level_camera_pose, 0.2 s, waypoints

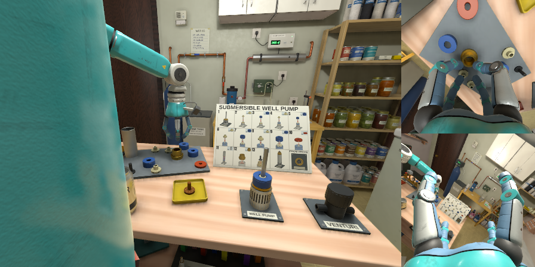R 246 -290 67, -21 7 97, 95 25 19, 126, tips 0 -73 123, 72 0 123, 0 72 123, -72 0 123. L -85 209 584, -2 100 0, 16 0 -99, 28, tips 0 21 123, 21 0 123, 0 -21 123, -21 0 123. Base. Head 60 19. Camera 309, 0 33 95, 100 0 0
R561428267479507597595525519126t500500500i500500500m500500500r500500500 L479552396498600500516500401028t500500500i500500500m500500500r500500500 B500500500 E500500

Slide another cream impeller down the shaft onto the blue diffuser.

L471557404499600500514500401028t500501500i501500500m500499500r499500500
